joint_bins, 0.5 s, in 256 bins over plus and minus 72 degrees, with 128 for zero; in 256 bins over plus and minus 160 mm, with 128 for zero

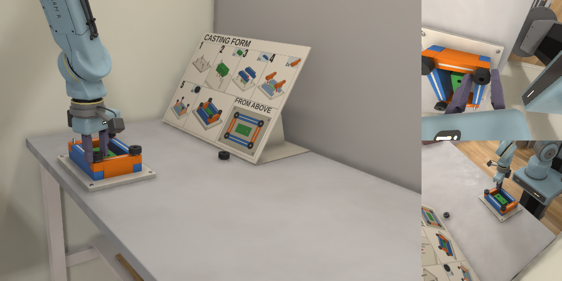R joints 28 24 30 139 -40 27 -92, 390 -14 70, 0 0 -100, -90 -43 0, 35. Torso joints 500. Camera 87 -837 390, 57 76 -31, 81 -59 4

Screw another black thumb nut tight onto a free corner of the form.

146 136 149 124 108 139 54 126 128
